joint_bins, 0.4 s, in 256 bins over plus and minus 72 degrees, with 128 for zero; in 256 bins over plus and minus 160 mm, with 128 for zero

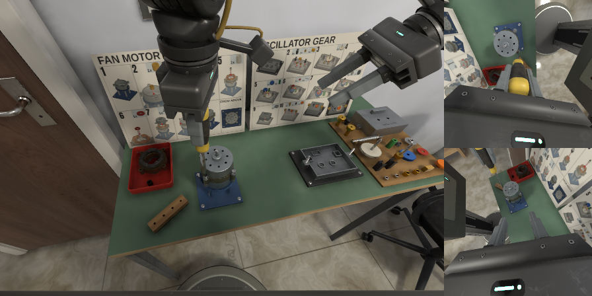R joints 120 59 -85 119 -58 43 88, 426 -200 316, 0 71 -71, 100 0 0, 46. L joints 150 7 -111 118 -47 47 -72, 357 38 279, 0 0 -100, -99 17 0, 29. Torso joints 618. Base. Head 0 50. Camera 126 0 509, 64 0 -77, 0 -100 0

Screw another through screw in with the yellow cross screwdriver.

128 128 128 129 128 128 128 106 131 128 126 128 131 130 81 0 128 128 128 128 128 128
